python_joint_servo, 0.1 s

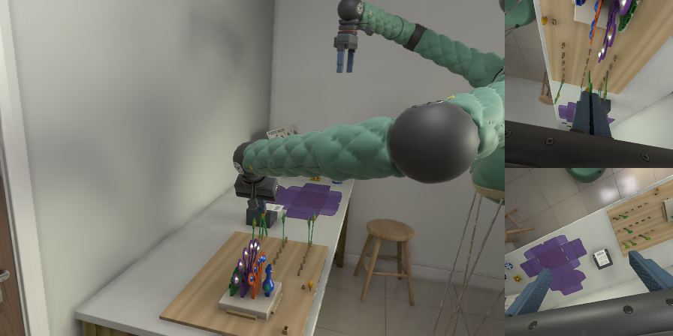R joints 114 42 -90 116 -67 96 -105, 633 -108 663, 0 0 -100, 0 100 0, 110. L joints 75 76 -92 108 110 -54 -59, 686 417 274, 11 -54 -83, 98 19 0, 2. Torso joints 860. Camera 197 1367 688, 47 -84 -26, -87 -49 3
right.servo_j([1.997, 0.737, -1.576, 2.020, -1.168, 1.683, -1.836])
right.gripper.move(0.110)
left.servo_j([1.315, 1.328, -1.611, 1.882, 1.923, -0.944, -1.026])
left.gripper.move(0.002)
torso.move(0.860)

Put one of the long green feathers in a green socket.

left.servo_j([1.238, 1.355, -1.551, 1.758, 2.178, -0.945, -1.300])
left.gripper.move(0.000)
